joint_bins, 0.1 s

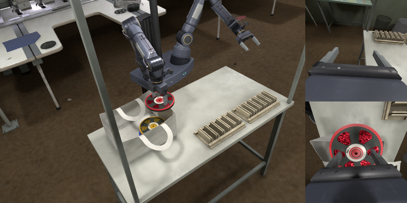R joints 12 15 -11 87 -16 71 -103, 428 -422 207, 0 0 -100, 100 -8 0, 91. L joints 64 15 20 110 -100 -34 48, 487 451 175, 87 -16 -47, -18 -98 0, 110. Torso joints 521. Base. Camera 1232 -1085 1051, -62 47 -63, 67 73 -11

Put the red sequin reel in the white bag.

136 133 126 117 131 131 118 198 128 128 128 128 128 128 128 255 128 128 128 128
